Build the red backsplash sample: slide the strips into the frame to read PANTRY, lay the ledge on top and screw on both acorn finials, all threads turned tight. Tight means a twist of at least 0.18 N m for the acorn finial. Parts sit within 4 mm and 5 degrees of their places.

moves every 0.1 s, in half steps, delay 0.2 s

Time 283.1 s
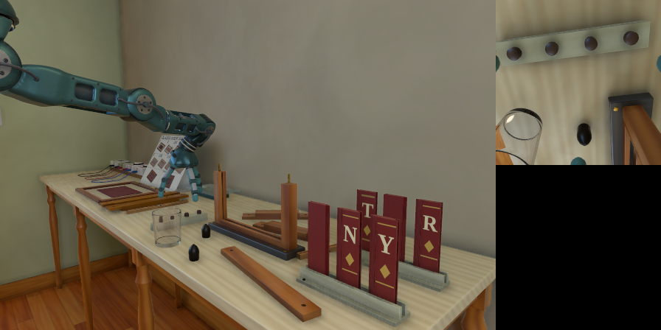C507 R448559540500600500600500504148t500416653i573542653m427542653e425485490

hold
R500496500
R500484500e500484500
R500468500e500468500
R500452500e500450500
R499444498e503438501
R499444498e503440501
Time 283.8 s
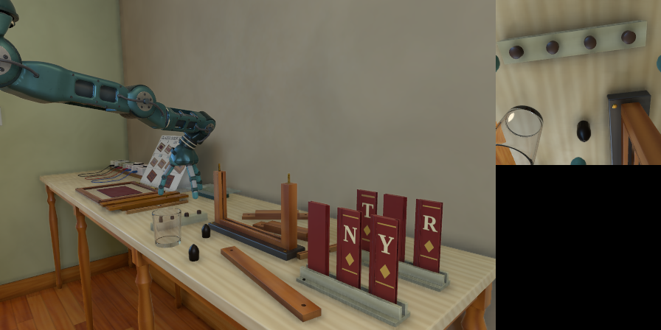C507 R448556540500600500600500504148t500416653i573542653m427542653e426482490

R499450498e500448500
R499452498e500448500
R500452500e500452500
R500452500e500456500
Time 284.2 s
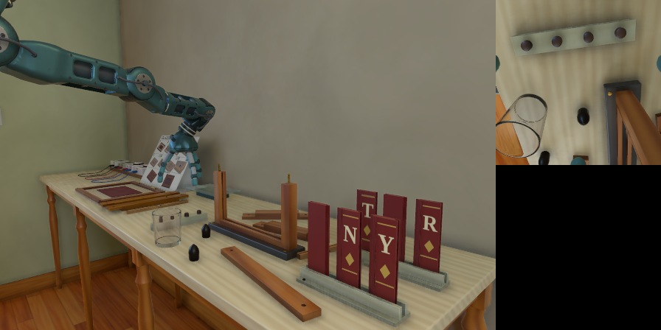C507 R448543540500600500600500504148t500416653i573542653m427542653e426467491

R499454498e500458500
R499460498e499464498
R499474498e497478499
hold
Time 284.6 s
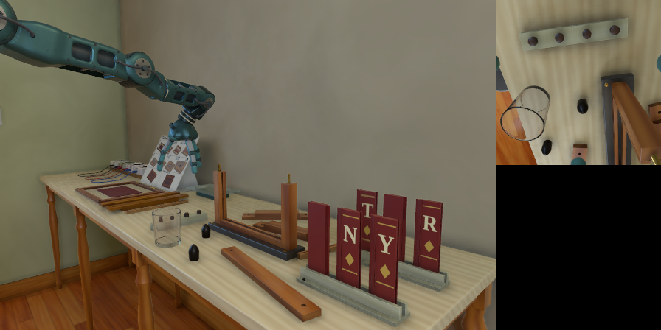C507 R448533540500600500600500504148t500416653i573542653m427542653e426459490

R500498500
R501498502
hold
hold
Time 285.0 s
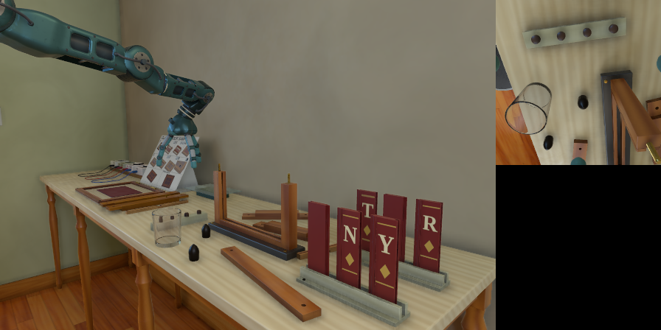C507 R448532539500600500600500504148t500416653i573542653m427542653e426458490

hold
R503500503502500499500e497508497
R509502510505498496500e494522495
R514504517510498493500e494536494
R516504518512498490500e493542492
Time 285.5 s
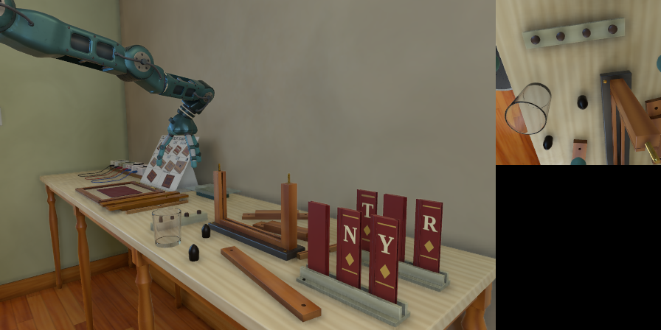C507 R448531540500600500600500504148t500416653i573542653m427542653e425458490

R514504517512498490500e493538492
R507504510508498493500
R504500505
hold
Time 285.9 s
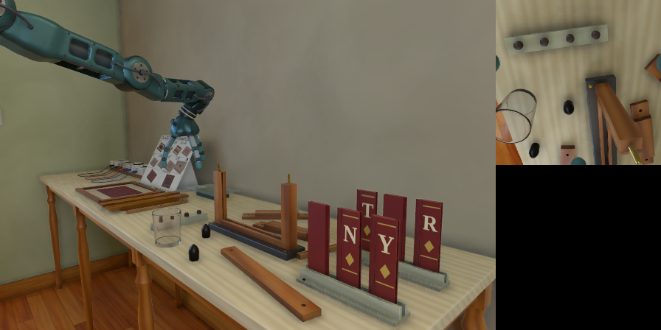C507 R451532543506600508600494505148t500416653i573542653m427542653e424465489

hold
hold
R507496502500498492500t500503500i498499500m502499500
R515494508498496482500t500508500i493496500m507496500
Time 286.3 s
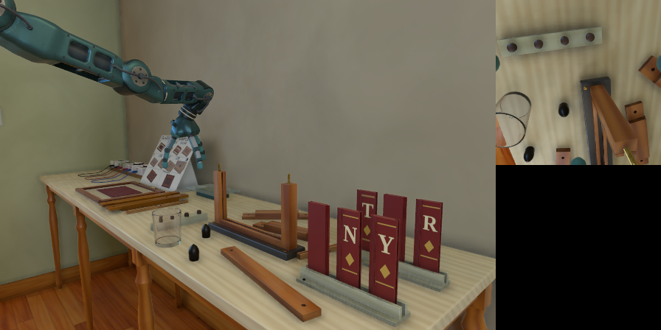C507 R452532544507599509600492506148t500416653i573542653m427542653e424467488

R528490514499494463500t500512500i490494500m510494500
R539486517500492448500t500510500i491495500m509495500
R546486513505482436500t500508500i491495500m509495500
R550482505509470430500t500505500i491495500m509495500
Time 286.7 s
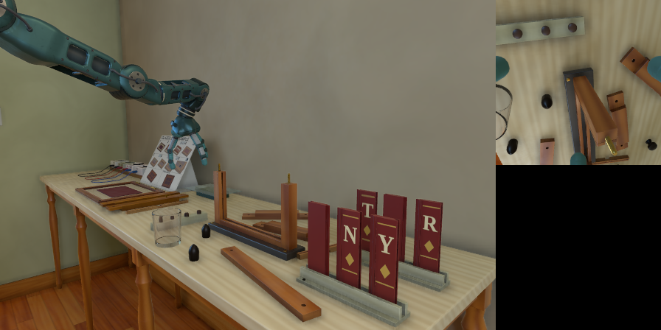C507 R456531546525596509596474509131t500426653i564537653m436537653e421470489

R549478489513456433500t500505500i491495500m509495500
R544472474512444439500t500506500i491495500m509495500
R539470458505436450500t500507500i491495500m509495500
R535470451497434457500t500508500i490494500m510494500
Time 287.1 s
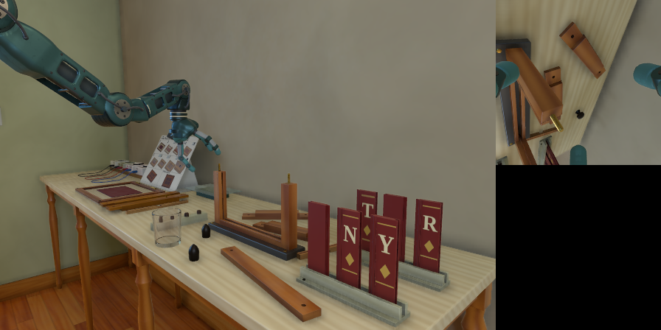C507 R467526547561575526570434526110t500434653i554531653m446531653e411489484

R536472453489434464500t500508500i490494500m510494500
R536480455478434471500t500508500i490494500m510494500
R541488458468436479500t500508500i490494500m510494500
R546494458462438485500t500508500i489494500m511494500
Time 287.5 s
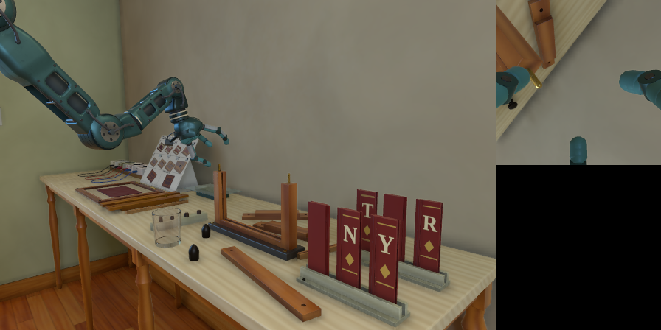C507 R475520537561559554530421553086t500444653i542524653m458524653e409503471

R552496459455438489500t500510500i489494500m511494500
R552500459448438493500t500512500i489494500m511494500
R554502458444438495500t500512500i495497500m505497500
R553504456442438495500t500513499i495497499m505497499
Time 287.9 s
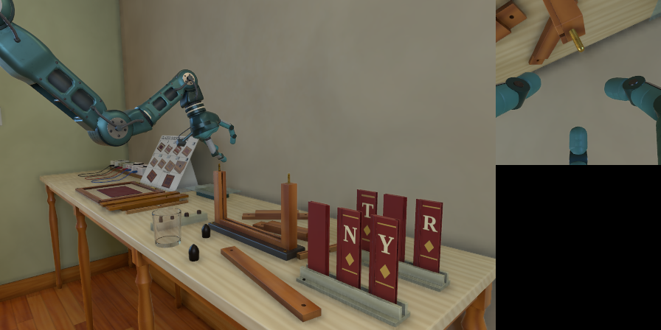C507 R484519529541570558493439579059t500455653i530517653m470517653e416501468

R551504457440436496500t500513499
R549504457439436494500t500507498i489493496m511493496
R551504455441436493500t500501500i499499500m501499500
R550506453443436491500t500501500i499499500m501499500
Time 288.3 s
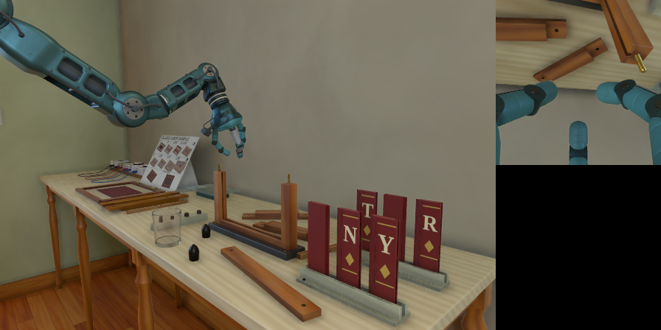C507 R494521519520590539454474585039t500471652i524514652m476514652e426489471

R548506453445436490500t500512496i489494495m511494495
R546506454445434490500t500500501i502501501m498501501
R548508453444434488500t500499502
R549508455446436488500
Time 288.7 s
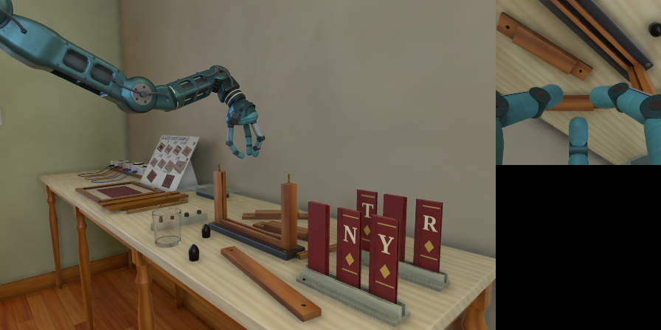C507 R505523507515599504416511553021t500478650i515509649m485509649e432479473

R543510457450442488500
R539508463455450491500
R527506473466464492500
R517504482479478494500
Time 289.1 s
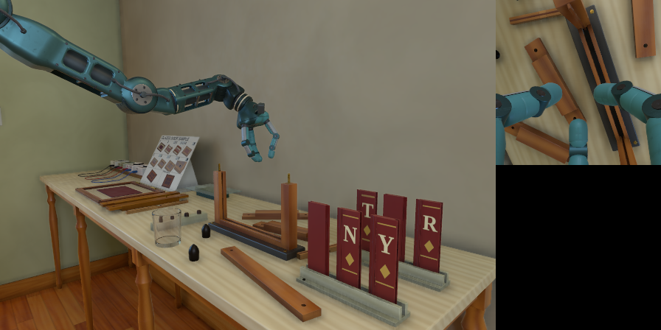C507 R514524499524595479405527512035t500474653i522513652m478513652e432481472

R508502491491490497500
hold
hold
B501500499
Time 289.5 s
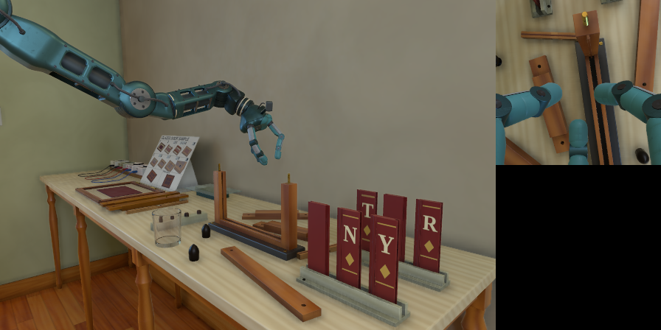C507 R517524495530590470405530495035t500474653i522513652m478513652e431483471

B506500491
B517500475
R505502496 B530499455
B540498440
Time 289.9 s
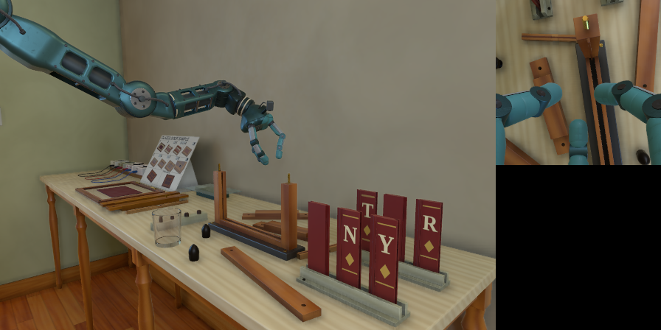C507 R519524493530590470405531496035t500474653i522513652m478513652e432483470

B544497435
R511506495 B543498439
B535498451
B523499467
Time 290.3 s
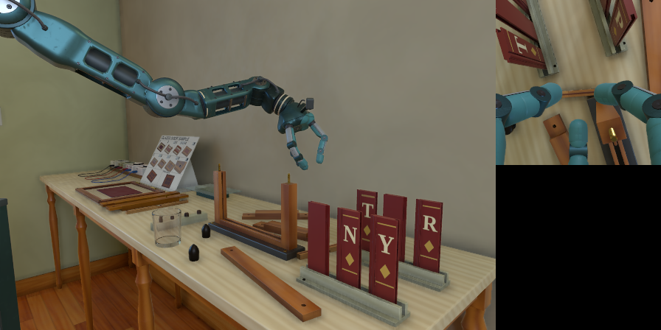C507 R546525463524591465405530512035t500474653i522513652m478513652e453483457

R485490505 B510500485
R487492511
R490496509
hold
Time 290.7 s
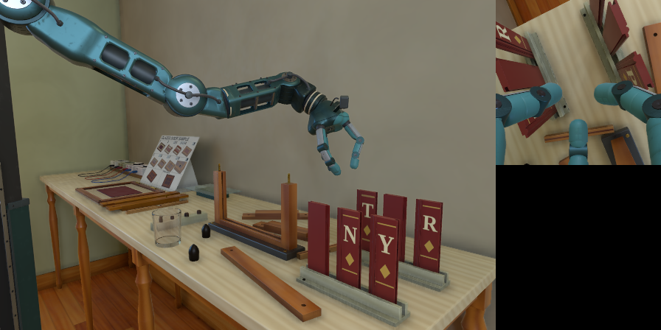C507 R557525447521591464407530520035t500474653i522513652m478513652e467483446

hold
hold
hold
hold
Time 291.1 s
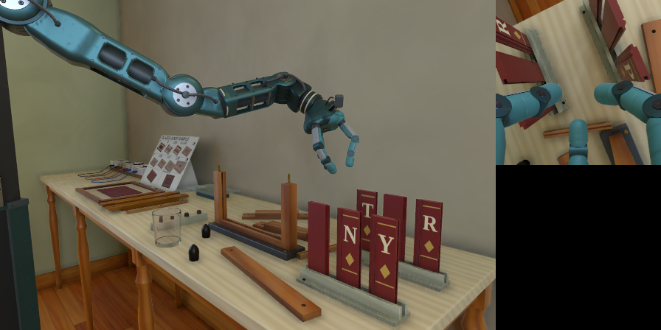C507 R556525448522590464407530520035t500474653i522513652m478513652e466483447

hold
hold
hold
R498502494504508501500
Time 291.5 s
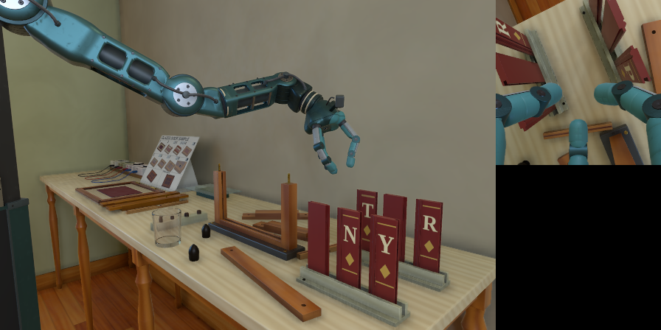C507 R555524448522591464407530520035t500474653i522513652m478513652e466483447

R492504488509518501500
R480508477517534501500
R470510470525548499500
R462514459531564499500
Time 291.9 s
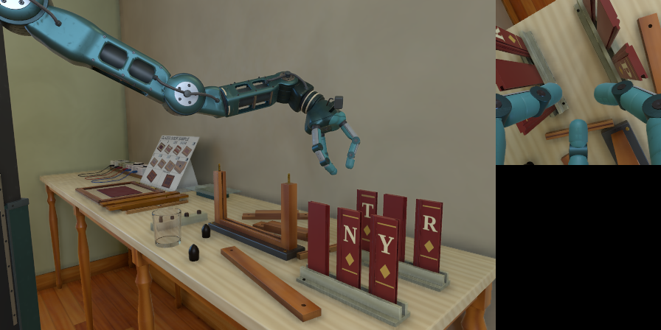C507 R554525447518592466409529529035t500474653i522513652m478513652e467483446

R458516454535574499500
R458518452536580501500
R460520454534580500500
R465524461530572501500
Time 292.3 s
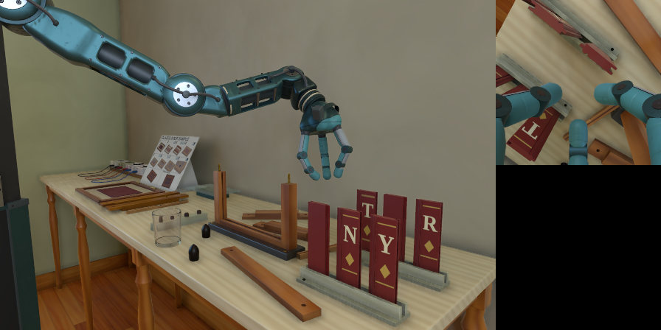C507 R546528439508598482433518572035t500474653i522513652m478513652e468484442

R469528468525562500500
R481526479517544501500
R490522488510528499500
R497514497506512500500
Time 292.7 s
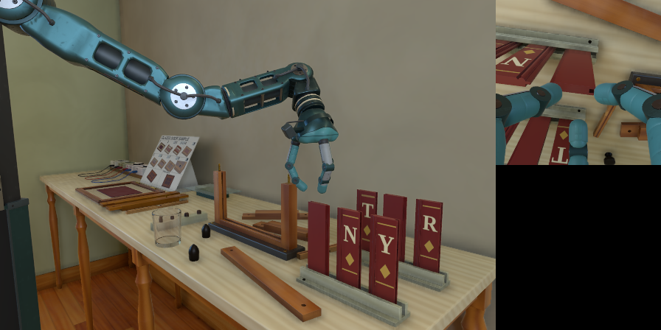C507 R539534432504600500475501597035t500474653i522513652m478513652e469485435

hold
hold
hold
R501508502
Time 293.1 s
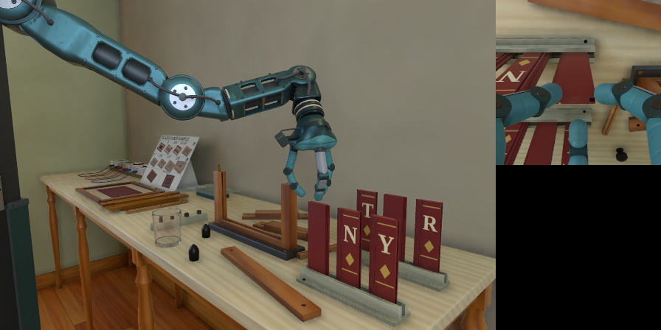C507 R538536431504600504483497599035t500474653i522513652m478513652e469486433

R501522502
R501542502
R503556501
R500562500
R500556500499500498500
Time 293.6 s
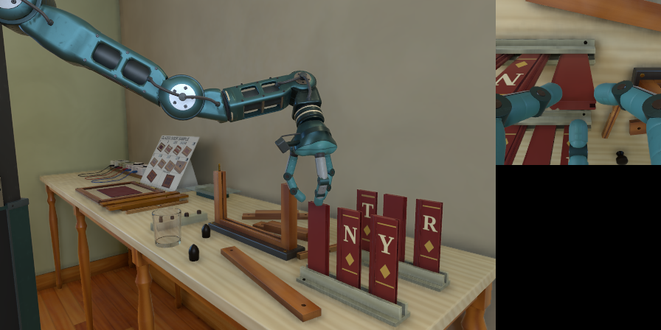C507 R539540432504600503483497599035t500474653i522513652m478513652e469486433

R500542500
R500528500t500504499i498499500m502499500
Rt500506499i496498500m504498500
R500504500t500506500
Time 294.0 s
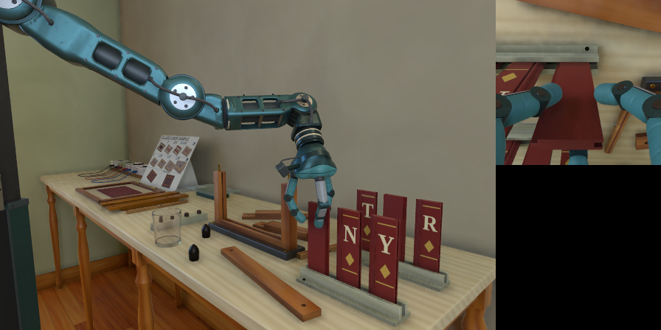C507 R539552432504600503483498599035t500474653i522513652m478513652e469485433

Rt500505500i496498500m504497500
Rt500504500i496498500m504498500
Rt500505500i496498500m504497500
Rt500505500i496497500m504497500
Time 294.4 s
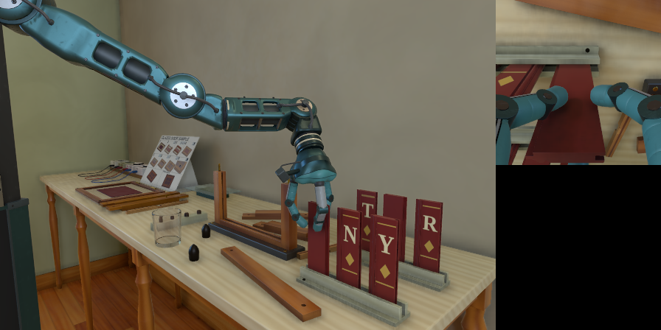C507 R539553432504600503483498599025t500480653i519511652m481511652e470485433

Rt500505500i496497500m505497500
Rt500499500i495497500m500500499
Rt500499500i495497500m500500499
Ri494497499
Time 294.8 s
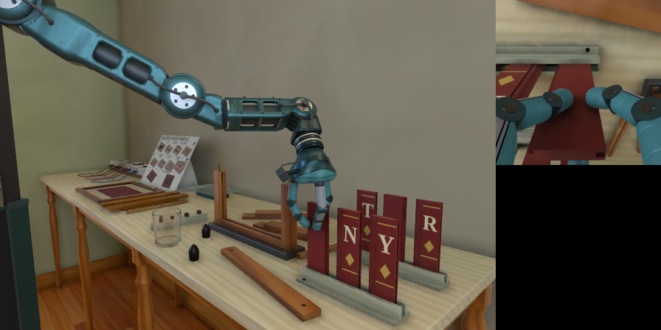C507 R539553432504600503483498599015t500486653i514508653m485509654e470485433

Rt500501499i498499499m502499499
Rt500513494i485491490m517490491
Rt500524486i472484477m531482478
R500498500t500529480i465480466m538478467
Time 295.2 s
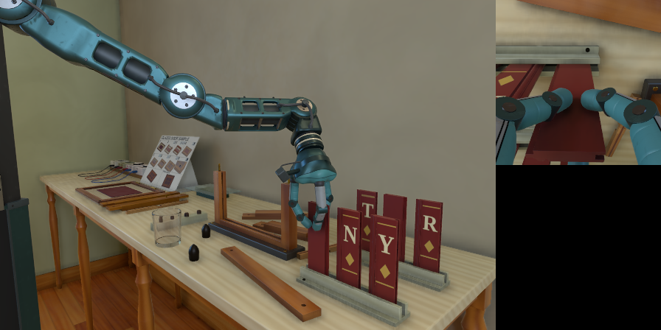C507 R539553432504600503483498599014t500485652i510506653m484509653e470485433

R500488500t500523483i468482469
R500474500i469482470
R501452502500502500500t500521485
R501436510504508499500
